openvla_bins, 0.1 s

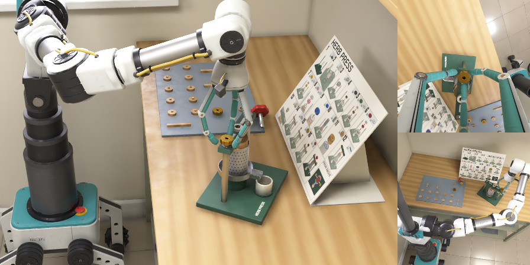R 65 14 1480, -2 83 55, -67 -42 61, 38, tips 0 -26 200, 22 13 200, -21 13 199. Base. Camera 1025, 2 -83 -55

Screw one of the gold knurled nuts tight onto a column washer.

128 128 128 129 93 105 56 128 128 128 128 128 128 128 128 128 128 128 128
